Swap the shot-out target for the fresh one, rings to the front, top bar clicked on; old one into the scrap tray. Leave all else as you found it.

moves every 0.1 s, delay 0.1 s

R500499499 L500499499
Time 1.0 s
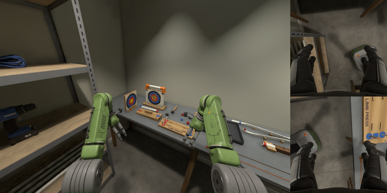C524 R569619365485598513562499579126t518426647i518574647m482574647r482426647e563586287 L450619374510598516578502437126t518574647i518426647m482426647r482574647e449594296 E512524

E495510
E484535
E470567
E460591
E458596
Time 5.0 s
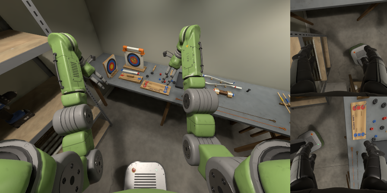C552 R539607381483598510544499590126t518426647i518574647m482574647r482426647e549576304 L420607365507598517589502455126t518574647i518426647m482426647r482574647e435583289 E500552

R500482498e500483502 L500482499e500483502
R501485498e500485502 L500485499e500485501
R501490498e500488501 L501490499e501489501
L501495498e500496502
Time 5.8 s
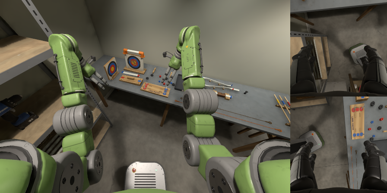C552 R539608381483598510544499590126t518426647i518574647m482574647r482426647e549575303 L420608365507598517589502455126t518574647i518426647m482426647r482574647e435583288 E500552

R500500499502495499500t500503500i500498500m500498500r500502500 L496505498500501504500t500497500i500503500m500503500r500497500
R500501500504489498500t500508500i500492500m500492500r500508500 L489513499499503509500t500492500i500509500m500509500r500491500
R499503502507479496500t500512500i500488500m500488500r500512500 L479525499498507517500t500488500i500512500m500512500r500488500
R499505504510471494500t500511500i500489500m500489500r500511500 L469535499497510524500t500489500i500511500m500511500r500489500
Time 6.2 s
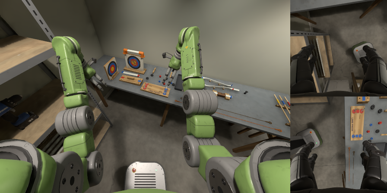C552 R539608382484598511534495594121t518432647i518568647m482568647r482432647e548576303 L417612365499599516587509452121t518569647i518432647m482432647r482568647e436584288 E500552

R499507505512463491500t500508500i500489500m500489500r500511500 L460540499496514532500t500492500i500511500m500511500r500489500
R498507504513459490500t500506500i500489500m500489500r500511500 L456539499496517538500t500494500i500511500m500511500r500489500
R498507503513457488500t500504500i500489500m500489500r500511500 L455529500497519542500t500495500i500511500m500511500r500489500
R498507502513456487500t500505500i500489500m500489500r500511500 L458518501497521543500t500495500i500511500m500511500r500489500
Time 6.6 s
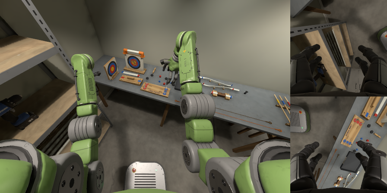C552 R538611384488597520480477595096t518443647i518555647m482555647r482445647e547580300 L399628365459590515564541435096t518557647i518446647m482446647r482554647e440598286 E500552

R498506500513457486500t500507500i500489500m500489500r500511500 L466503504498522543500t500493500i500511500m500511500r500489500
R498506499513457485500t500508500i500489500m500489500r500511500 L474492506498523543500t500492500i500511500m500511500r500489500
R498506497512458483500t500509500i500489500m500489500r500511500 L485481509498523543500t500491500i500512500m500512500r500488500
R498506496511458482500t500509500i500488500m500488500r500512500 L494474511498524543500t500491500i500511500m500511500r500489500
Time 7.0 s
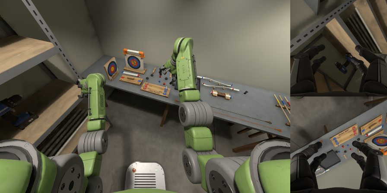C552 R537614386491594532425473560075t518451647i518542647m482542647r482458647e546585295 L385627368422554532509560421075t518549647i518458647m482458647r482542647e444613276 E500552

R498505495511459481500t500509500i500495500m500495500r500505500 L507467512498525542500t500491500i500505500m500505500r500495500
R498504493511459480500t500508500i500495500m500495500r500505500 L518463513498525542500t500492500i500505500m500505500r500495500
R498503491511459479500t500510500i500496500m500496500r500503500e499506488 L530460512498525542500t500490500e504524472
R499502490510460478500t500503499i500492498m500492498r500508498 L539460511498525542500t500492499i500514497m500514497r500486497
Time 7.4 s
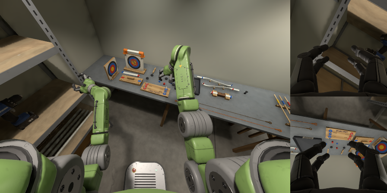C552 R536616384495590543400493503057t518461647i518534647m482534647r482466647e545590288 L388613375420508559450545426056t518539647i518466647m482466647r482534647e447623264 E500552

R499502488510460477500t500514496i500476493m500476493r500524493e499514490 L550463510497526541500t500498500i500501500m500501500r500499500e503521475
R499502486510461475500t500504500i500500499m500500499r500501500 L558466509497526541500t500496499i500504499m500504499r500496499
R499500485510462474500t500511498i500490498m500490498r500510498 L564471505498525540500t500499500i500494501m500494501r500506501
R500501483510462473500t500497502i500512503m500512503r500488503 L567478501498524540500
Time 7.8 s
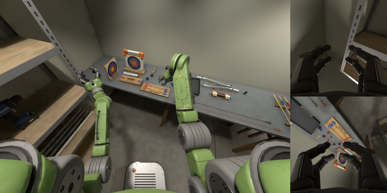C552 R536618380498585553417528451034t518471645i518521644m482521644r482479645e544598279 L410598380451473583414502450045t518532646i518472646m482472646r482528646e448632254 E500552

R500498482509463472500 L569483497498523540500
R500498481508464472500 L569489494498522541500
R501497482508468474500e499540493 L567496491498521542500e501503492
R501497484507474477500e499539496 L563501488499519543500e500494493
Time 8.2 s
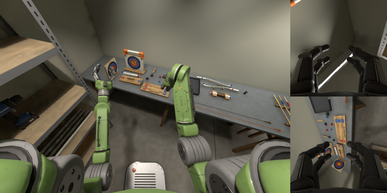C552 R535617374499578562461557428044t518469647i518529646m482529646r482471646e544606269 L435593380491462592413457474048t518532646i518468646m482468646r482532646e449637248 E500552

R501497488505482483500e500524496 L555506485500517544500
R501497492502489489500 L547512484501516546500
R500499495501495495500 L536519483501514547500
R499499498500498499500 L527522483502512547500
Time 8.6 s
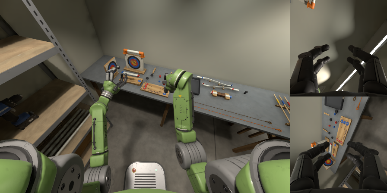C552 R536615370500573568498568427045t518469647i518530646m482530646r482469646e544616267 L459595374534472590451413492048t518532646i518468647m482468647r482532647e449634245 E500552

R500500499 L516525484503510547500
L506527485504510547500
L496528486504509547500
R500499499 L487527487504509547500
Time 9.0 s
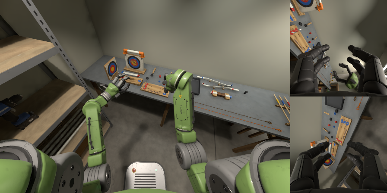C552 R536615369500574568500568426045t518469647i518531646m482531646r482469646e545616267 L468608367558505581521403490048t518532646i518468647m482468647r482532647e449634246 E500552

L477527488503509547500
L469526488503509547500
L460523489502508547500
L453520488500508546500
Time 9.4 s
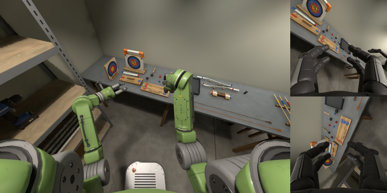C552 R536615369500574568500568426045t518469647i518531646m482531646r482469646e545616267 L457620362553538576575437480048t518532646i518468647m482468647r482532647e447632250 E500552

L449515488499507543500
L449511489498507539500
L460506491498505530500
L472502493498503520500
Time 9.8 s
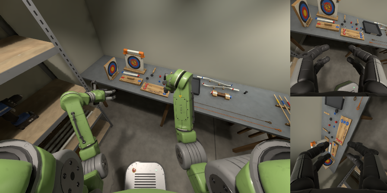C552 R536615369500574568500568426045t518469647i518531646m482531646r482469646e545616267 L436627358530564571595488471048t518532646i518468647m482468647r482532647e444630254 E500552

L486501496498501510500
hold
hold
hold
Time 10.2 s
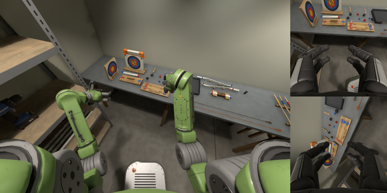C552 R536615369500574568500568426045t518469647i518531646m482531646r482469646e545616267 L431628357523569569595500469048t518532646i518468647m482468647r482532647e443629256 E500552

hold
hold
L501498498
R501499498
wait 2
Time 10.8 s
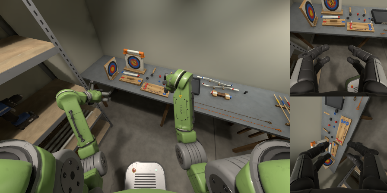C552 R536615369500574568500568426045t518469647i518531646m482531646r482469646e545616266 L431628357523569569595500469048t518532646i518468647m482468647r482532647e443629256 E500552

R500499498
hold
B502501499
B508505496
B516510492
B525516487
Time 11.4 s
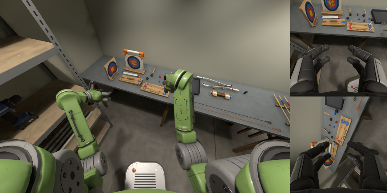C551 R536615369500573568500568427045t518469647i518531646m482531646r482469646e544616267 L431627357523568569595500469048t518532646i518468647m482468647r482532647e443629257 E500552

L497502504500500500500 B534521484
B541526480
L497503504 B547529477
B553532474
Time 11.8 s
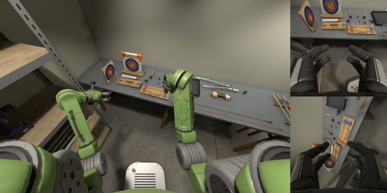C551 R536615370500573568500568427045t518469647i518531646m482531646r482469646e544616268 L431627357522568570595500469048t518532646i518468647m482468647r482532647e443629258 E500552

B556533472
B559535471
B559535471
B559536471
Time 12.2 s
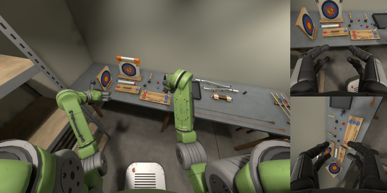C552 R536615369500574568500568426045t518469647i518531646m482531646r482469646e544616269 L431628357523568569595500469048t518532646i518468647m482468647r482532647e442629260 E500552

B557534472
R501499498 B554533473
B550530475
B544527478
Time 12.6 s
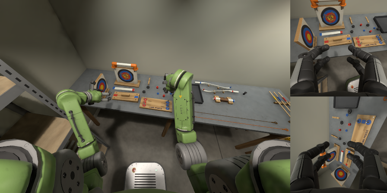C552 R536615369500574568500568426045t518469647i518531646m482531646r482469646e545616266 L431628356523568569595500469048t518532646i518468647m482468647r482532647e444629255 E500552

B537522482
B529518486
B520512490
B511507494
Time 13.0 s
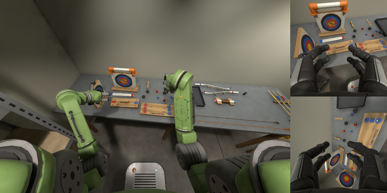C552 R536615368500574568500568426045t518469647i518531646m482531646r482469646e546616264 L431628356523569569595500469048t518532646i518468647m482468647r482532647e444629254 E500552

B505504497
B508507498
B517514496
B528523493
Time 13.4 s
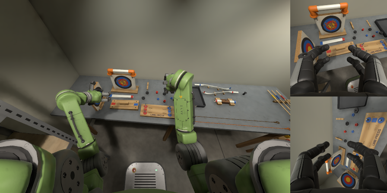C551 R536615369500573568500568427045t518469647i518531646m482531646r482469646e544616266 L431627356522568570595500469048t518532646i518468647m482468647r482532647e443629256 E500552

B538530491
B546536489
B551539488
B552542487
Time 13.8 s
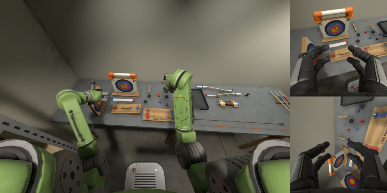C551 R535615370500573568500568427045t518469647i518531646m482531646r482469646e544616268 L430627358522568570595500469048t518532646i518468647m482468647r482532647e442629258 E500552

B552542487
L503497495 B551540487
B548537489
B542533490
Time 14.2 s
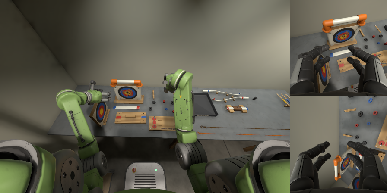C552 R536615369500574568500568426045t518469647i518531646m482531646r482469646e545616266 L431628356523568569595500469048t518532646i518468647m482468647r482532647e444629255 E500552

B534527492
B524519494
B514512496
hold
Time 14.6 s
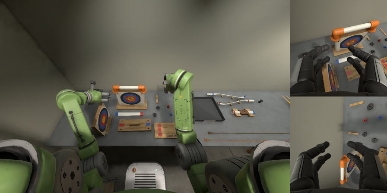C552 R536615368500574567501567426045t518469647i518531646m482531646r482469646e545616265 L431628356523569569595500469048t518532646i518468647m482468647r482532647e444629255 E500552

hold
hold
hold
hold
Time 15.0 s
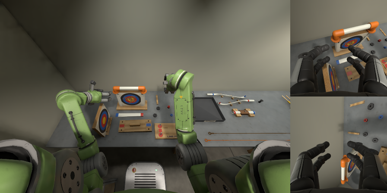C552 R536615368500573568500568427045t518469647i518531646m482531646r482469646e545616266 L431627356523568570595500469048t518532646i518468647m482468647r482532647e444629255 E500552

hold
hold
hold
hold
